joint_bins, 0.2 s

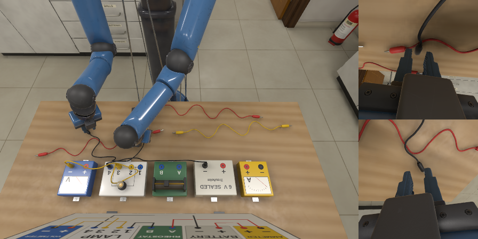R joints -5 0 112 -19 -113 -38, 425 -255 906, -1 -31 -95, 57 -78 25, 23. L joints -32 28 58 11 -113 23, 416 -39 840, -47 8 -88, -19 -98 1, 23. Torso joints 731. Base. Camera 754 112 1577, -48 0 -88, -1 100 0

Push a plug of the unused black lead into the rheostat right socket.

128 128 128 128 128 128 63 127 129 115 128 135 128 63 128 128 128 128
